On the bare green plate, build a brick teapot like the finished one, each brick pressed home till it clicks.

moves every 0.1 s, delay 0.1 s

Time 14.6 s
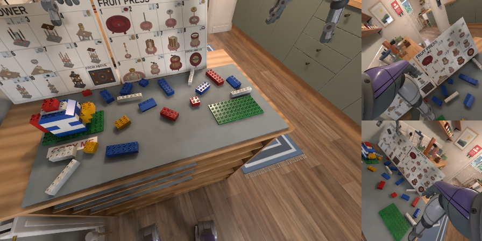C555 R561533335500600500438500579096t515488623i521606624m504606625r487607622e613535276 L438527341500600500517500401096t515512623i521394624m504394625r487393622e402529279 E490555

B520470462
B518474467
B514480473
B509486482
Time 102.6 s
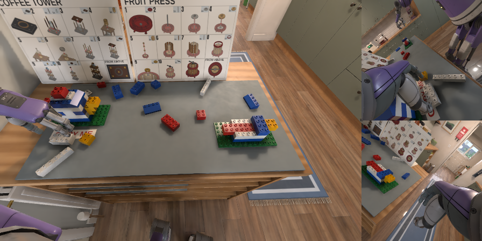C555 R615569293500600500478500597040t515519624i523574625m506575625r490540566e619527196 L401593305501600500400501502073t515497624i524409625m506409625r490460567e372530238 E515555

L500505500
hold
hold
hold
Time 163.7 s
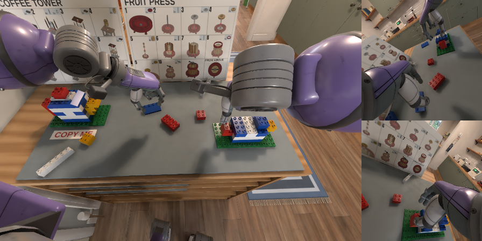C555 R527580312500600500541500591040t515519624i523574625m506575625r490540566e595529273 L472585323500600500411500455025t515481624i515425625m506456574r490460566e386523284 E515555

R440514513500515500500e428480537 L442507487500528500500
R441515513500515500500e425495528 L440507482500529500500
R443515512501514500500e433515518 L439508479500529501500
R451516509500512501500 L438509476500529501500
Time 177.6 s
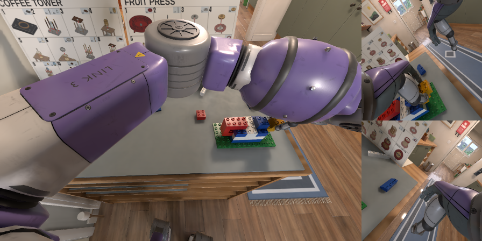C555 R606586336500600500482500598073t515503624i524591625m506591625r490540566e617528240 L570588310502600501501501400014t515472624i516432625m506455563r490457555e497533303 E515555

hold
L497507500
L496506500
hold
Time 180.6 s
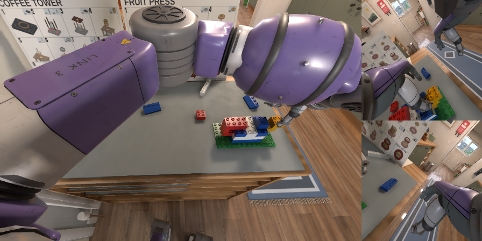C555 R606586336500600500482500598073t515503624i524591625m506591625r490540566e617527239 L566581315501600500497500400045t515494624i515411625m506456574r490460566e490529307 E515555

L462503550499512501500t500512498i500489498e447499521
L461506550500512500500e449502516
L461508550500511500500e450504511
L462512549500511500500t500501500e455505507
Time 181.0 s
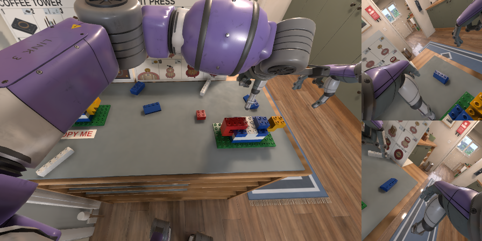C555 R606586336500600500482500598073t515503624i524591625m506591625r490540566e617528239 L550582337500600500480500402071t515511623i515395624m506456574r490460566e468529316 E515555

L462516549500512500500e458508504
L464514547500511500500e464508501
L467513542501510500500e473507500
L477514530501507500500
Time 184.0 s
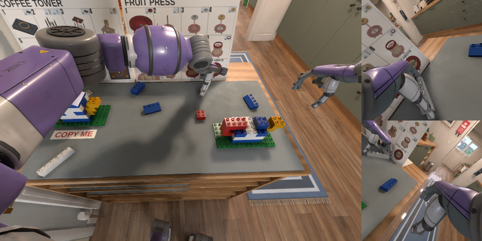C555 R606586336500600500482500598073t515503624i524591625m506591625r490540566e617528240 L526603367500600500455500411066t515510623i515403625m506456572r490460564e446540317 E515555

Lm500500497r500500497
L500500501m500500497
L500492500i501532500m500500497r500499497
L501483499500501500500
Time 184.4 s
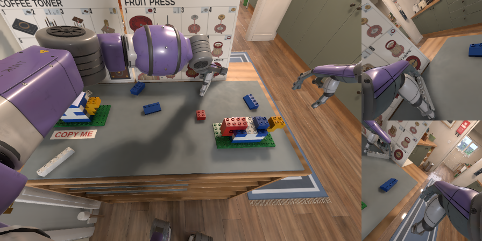C555 R606586336500600500482500598073t515503624i524591625m506591625r490540566e617528240 L526603367500600500455500411064t515509624i516403625m506456568r490460561e446540317 E515555

L504479492500504500500m500500497r500499497e495486501
L507479482500508500500
L513479468500515500500
L518479456500522500500m500499498r500499499
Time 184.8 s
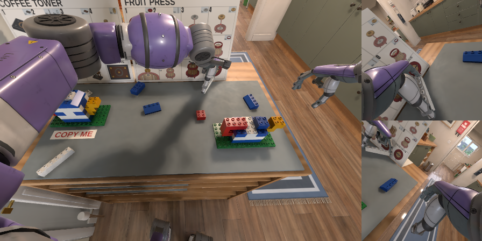C555 R606586336500600500482500598073t515503624i524591625m506591625r490540566e617528239 L528595363500600500450500414064t515508624i515403625m506456565r490458557e444535318 E515555

L521479448500525500500e495488500
L522479446499526500500e500487501
L523480444499528500500e504488501
L523481444499528500500
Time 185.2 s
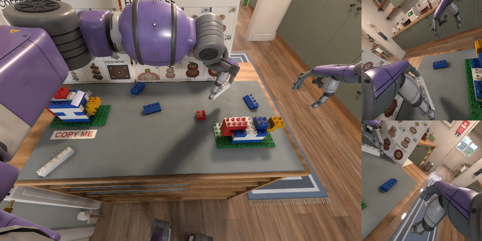C555 R606586336500600500482500598073t515503624i524591625m506591625r490540566e617528239 L536585342500600501423501437064t515508624i515403625m506455563r490458556e443530318 E515555

L523483444499527500500
L522488445499526500500
L521491449499525500500
L518495456500522500500e519496500
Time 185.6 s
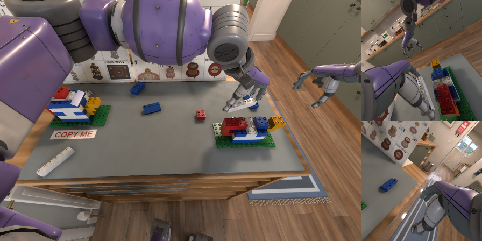C555 R606586336500600500482500598073t515503624i524591625m506591625r490540566e617528239 L546578318500600500404500473064t515508624i515403625m506455563r490457556e448527318 E515555

L513498469500515500500
L507500484499508500500
L503505494
L501508498
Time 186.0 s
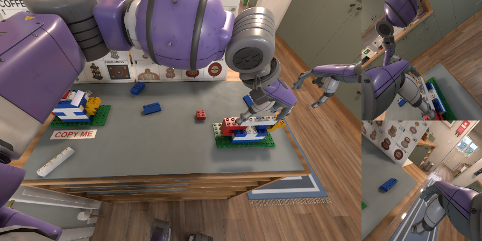C555 R606586336500600500482500598073t515503624i524591625m506591625r490540566e617528240 L552577304500600501400500497064t515508624i515403625m506455563r490457556e454526318 E515555

L500506500
L499503500
hold
L500500500
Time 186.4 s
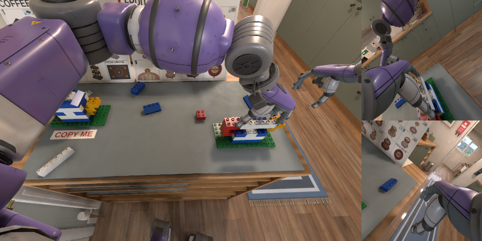C555 R606586336500600500482500598073t515503624i524591625m506591625r490540566e617528239 L552579303500600500400500497064t515508624i515403625m506455563r490457556e454528318 E515555

hold
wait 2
L501503500501501500500
L502506500502501500500t500468503r500499499
L502510500
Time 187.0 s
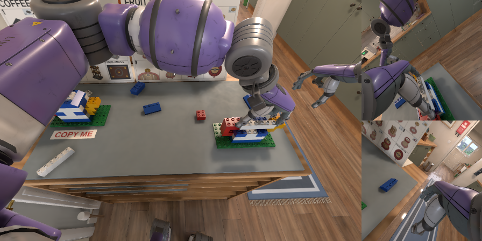C555 R606586336500600500482500598073t515503624i524591625m506591625r490540566e617528239 L552580303500600501400500498064t515508624i515403625m506455563r490457556e455528318 E515555

L501513500
L500511501
L500508501
L500505501
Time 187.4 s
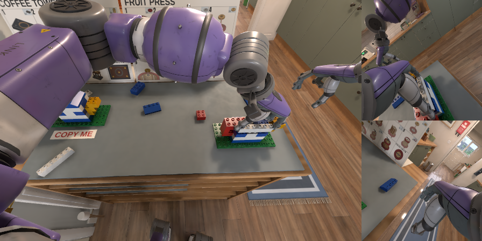C555 R606586336500600500482500598073t515503624i524591625m506591625r490540566e617528239 L553585303500600501400500498064t515508624i515403625m506455563r490457556e455531318 E515555

L499505500
hold
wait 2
L500501501
L499499501
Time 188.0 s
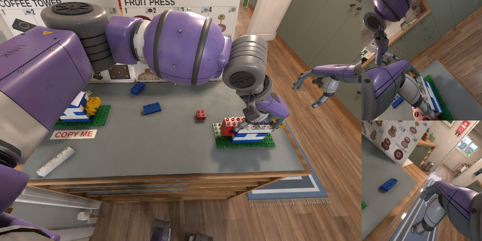C555 R606586336500600500482500598073t515503624i524591625m506591625r490540566e617528240 L553586303500600502400500498064t515508624i515403625m506455563r490457556e455532318 E515555

hold
L499499500
L499502500
L499503500
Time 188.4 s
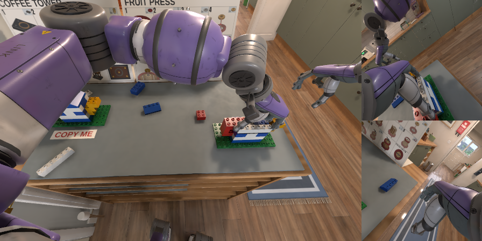C555 R606586336500600500482500598073t515503624i524591625m506591625r490540566e617528239 L552586303500600502400500498064t515508624i515403625m506455563r490457556e455532318 E515555

L500503500
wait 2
L500504501t499462503i502538499
L500507501t500455501i503545496
L499510502t500454501
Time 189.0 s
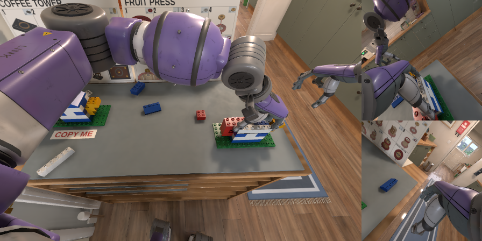C555 R606586336500600500482500598073t515503624i524591625m506591625r490540566e617528240 L552586303500600502400500498065t515509624i515404625m506455563r490457556e455532318 E515555

L499513502t500453501i503545496
L499515502e501504500
L499515502t501453501
L499515502
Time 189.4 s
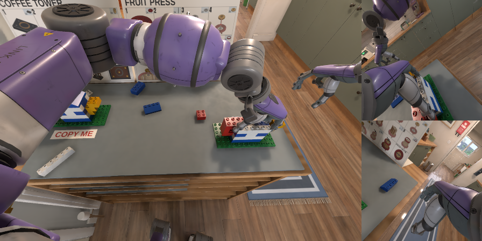C555 R606586336500600500482500598073t515503624i524591625m506591625r490540566e617528240 L553587304501600502400501498065t515509624i515404625m506455563r490457556e455532318 E515555

L499515502500500501500
hold
hold
L499507501t500476503i501523501
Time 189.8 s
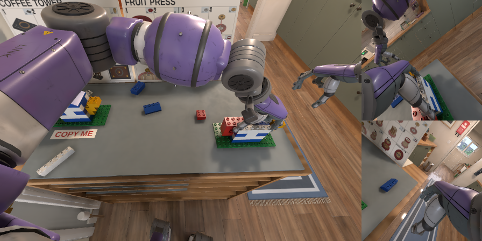C555 R606586336500600500482500598073t515503624i524591625m506591625r490540566e617528240 L553587304500600502400500498065t515509624i515404625m506455563r490457556e456532318 E515555

L499501501t501500500i500501500
L500500500t500501499i500499500
Lt500502499
Lt500502500i500499501
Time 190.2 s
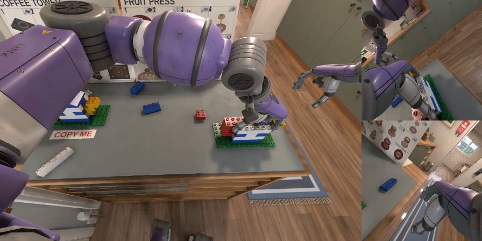C555 R606586336500600500482500598073t515503624i524591625m506591625r490540566e617527239 L552587303500600502400500498068t516511623i515401625m506455563r490457556e455531318 E515555

L500499500t500502500i500499501
Li500494499m500501504r500502504
Lt499500500i500494498m500502507r500503506
Lm500502508r500503507
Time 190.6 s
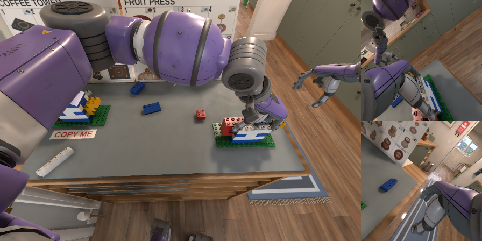C555 R606586336500600500482500598073t515503624i524591625m506591625r490540566e617527239 L552587303500600502400500498072t516513623i515397624m506456565r490458558e455532318 E515555

L500498500i500499500m500500506r500501506
L500488500m500499504r500500504
L499479500r500500503
L495484500500502500500m500500502
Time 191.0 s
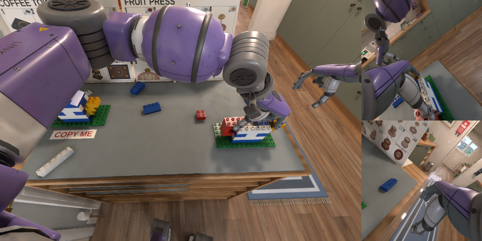C555 R606586336500600500482500598073t515503624i524591625m506591625r490540566e617527239 L552583303500600502400500498072t515512623i515394624m506456573r490460565e455530318 E515555

L489495499500505500500
L475499497500511500500
L460500495500517500500e462500498
L447500494499523500500
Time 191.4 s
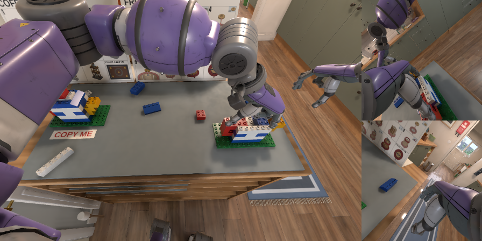C555 R606586336500600500482500598073t515503624i524591625m506591625r490540566e617528239 L544580302500600502401500510072t515512623i515394624m506457574r490460566e449529318 E515555

L441500493499526500500
L438501492499527501500
L438500492499527501500
L439501492499527501500
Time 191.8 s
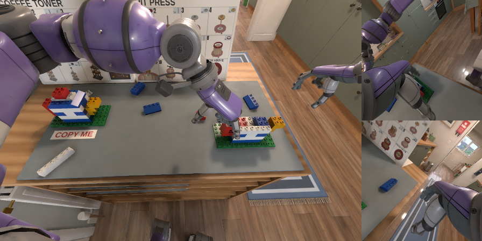C555 R606586336500600500482500598073t515503624i524591625m506591625r490540566e617528240 L519580300501600502411500546072t515512623i515394624m506457574r490460566e427532314 E515555

L439502493499527501500e461502481
L438503493499528501500e464499480
L439503492500528501500
L438504492500528501500
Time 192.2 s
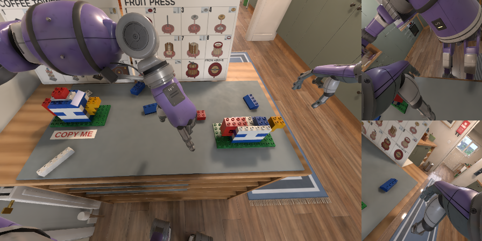C555 R606586336500600500482500598073t515503624i524591625m506591625r490540566e617527239 L492581296502600501437500578072t515512623i515394624m506457574r490460566e409533306 E515555

L439505493499527502500
L438507493499527502500
L438507493500527502500
R500500500 L437508493500528502500e475495472
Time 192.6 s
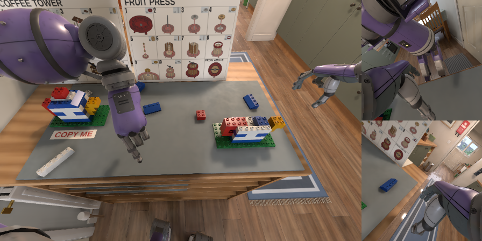C555 R606586336500600500482500598073t515503624i524591625m506591625r490540566e617528239 L465583293502600501473500596072t515512623i515394624m506457574r490460566e395534295 E515555

L439508493500527501500e478494471
L439509493500527501500e478495468
L439509493500527502500
L438509493500527502500
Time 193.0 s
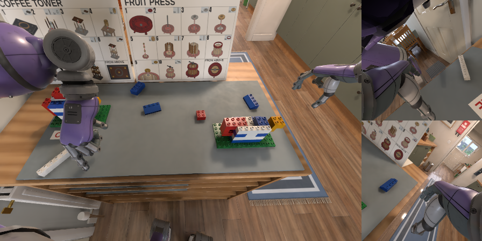C555 R606586336500600500482500598073t515503624i524591625m506591625r490540566e617528240 L439587290502600500513499599072t515512623i515394624m506457574r490460566e384531281 E515555

L438509493500527502500
L442509493500526502500
L448509494500523502500
L462509496500516502500
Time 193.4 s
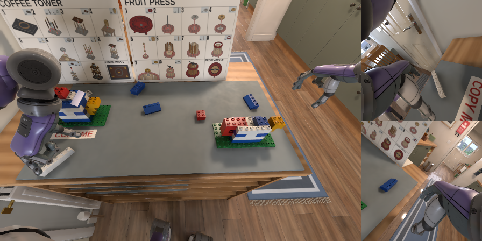C555 R606586336500600500482500598073t515503624i524591625m506591625r490540566e617528239 L413591287502600500550499587072t515512623i515394624m506457574r490460566e376528264 E515555

L479509498500509502500
L490510500500505501500
L497511500
L500507500
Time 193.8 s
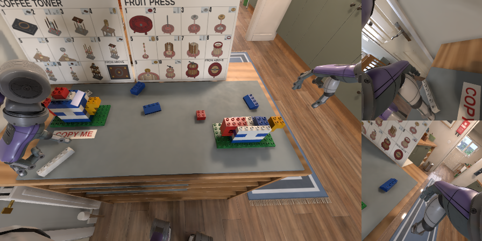C555 R606586336500600500482500598073t515503624i524591625m506591625r490540566e617528239 L405595286501600499561500579072t515512623i515394624m506457574r490460566e374526256 E515555

hold
hold
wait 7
L500508500501500500500
L500515499
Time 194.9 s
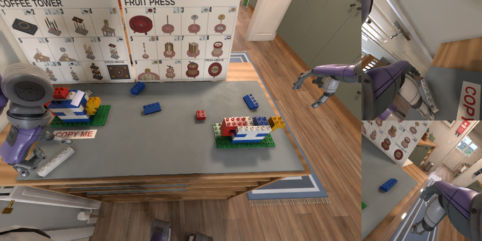C555 R606586336500600500482500598073t515503624i524591625m506591625r490540566e617528240 L405596286500600499561500580072t515512623i515394624m506457574r490460566e374526257 E515555

L500516500
L500513500500499500500
L500507500
L500502500t500493502i500508502
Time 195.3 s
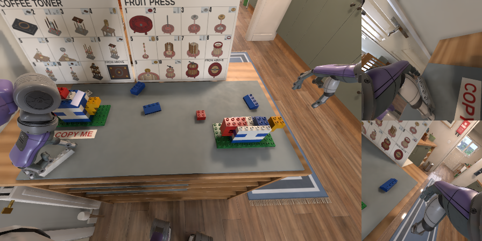C555 R606586336500600500482500598073t515503624i524591625m506591625r490540566e617528239 L405602286500600500560500580072t515512623i515394624m506457574r490460566e374527259 E515555

Lt500490502i500510502
Li500509501
Lt500493502i500507502
Lt500482503i500518503m500500497r500499498
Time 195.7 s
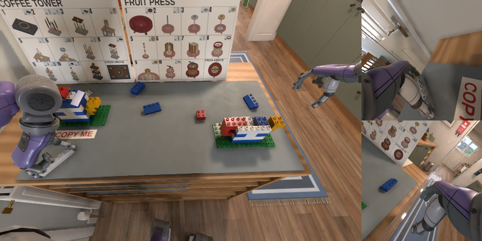C555 R606586336500600500482500598073t515503624i524591625m506591625r490540566e617528239 L405603286500600500560500580065t515508624i515400625m506457574r490460566e374527259 E515555

L500500500t501470503i501530503r500500497
Lt501467503i501533502m500500497r500500497
L500501500t501468502m500500497r500500497
Lm500500497r500500497
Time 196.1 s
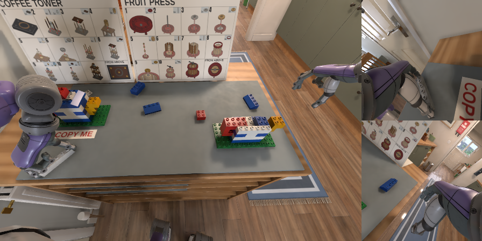C555 R606586336500600500482500598073t515503624i524591625m506591625r490540566e617528240 L405603286500600500560500580063t515507625i515401625m506457571r490460563e374527259 E515555

L500500500m500500497r500500497
L500493500m500500497r500500497
L502486501
L510485502500496500500m500500497r500499497
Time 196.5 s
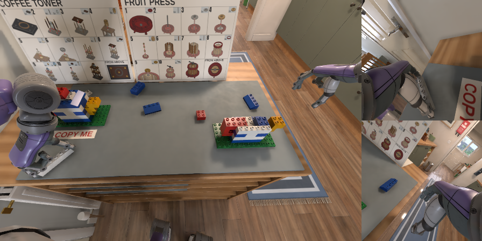C555 R606586336500600500482500598073t515503624i524591625m506591625r490540566e617528239 L405601286500600500560500580063t515507625i515401625m506456567r490460559e374527258 E515555

L519487504500491501500
L535488508500485500500m500500497
L548489511500479500500m500499498r500499499
L556489512500475500500
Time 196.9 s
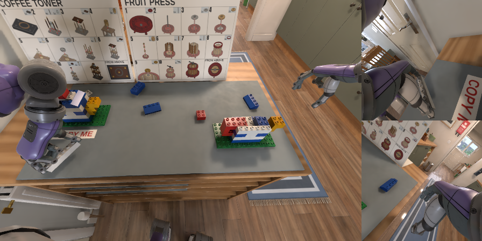C555 R606586336500600500482500598073t515503624i524591625m506591625r490540566e617528240 L417595289500600501545500589063t515507625i515401625m507456564r490459557e376529264 E515555

L557489512500475500500e519508540
L560488512500474499500e523504540
L559488513500474499500e522502535
L559489513499473499500e524501533
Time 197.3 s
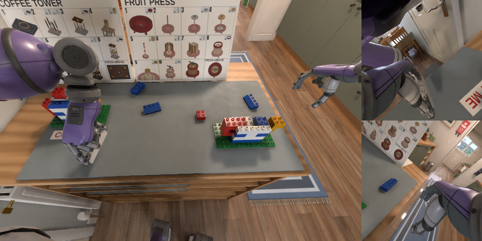C555 R606586336500600500482500598073t515503624i524591625m506591625r490540566e617528239 L442590294499600501509499600063t515507625i515401625m507456563r490458556e384532282 E515555

L560489513500473499500e526502531
L560489512500474499500e526502528
L559489512500474499500
L559490513500473499500
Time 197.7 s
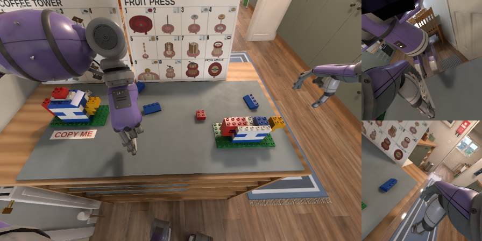C555 R606586336500600500482500598073t515503624i524591625m506591625r490540566e617527239 L468584299499600499470500595063t515507625i515401625m507456563r490458556e396533296 E515555

L559491513501473499500
L560492513501473499500e529497521
L561493513501473499500e531495520
L561494514501473499500t500468502r500499499e534495519
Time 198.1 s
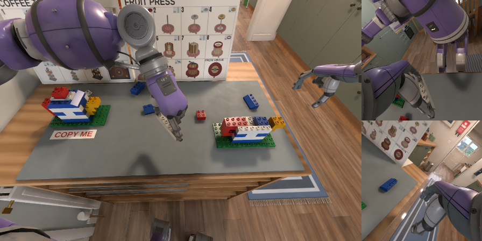C555 R606586336500600500482500598073t515503624i524591625m506591625r490540566e617527239 L493580304498600499435500576063t515507625i515401625m506456563r490458556e408533306 E515555

L560494514501474498500e535494517
L558495513501474498500e536493515
L559495513501474499500e540491514
L559497513501474499500e543490512
